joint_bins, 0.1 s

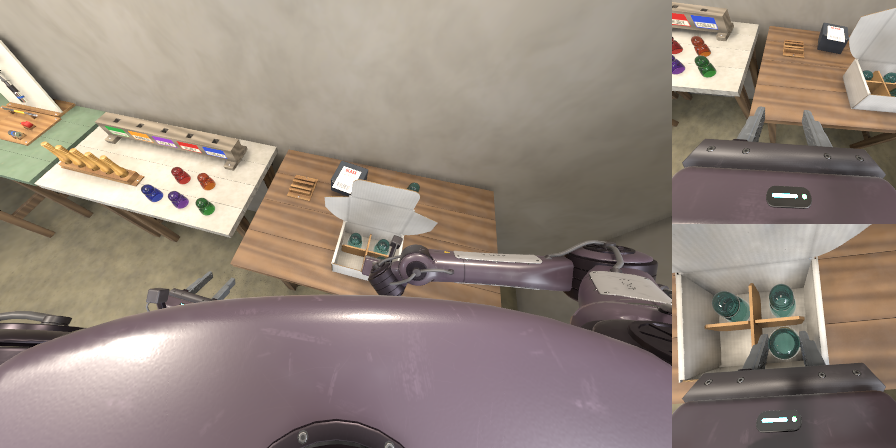R joints 41 47 -96 119 -34 -76 -40, 341 -141 88, 48 -14 -86, -27 -96 0, 43. L joints -4 96 -96 135 62 -5 -133, 257 298 198, 79 -21 -57, -26 -97 0, 54. Torso joints 857. Base. Head 0 62. Camera 118 1 769, 47 0 -88, 0 -100 0

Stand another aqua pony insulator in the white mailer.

135 124 116 123 136 131 129 78 128 128 128 128 128 128 128 124 128 128 128 128 128 128
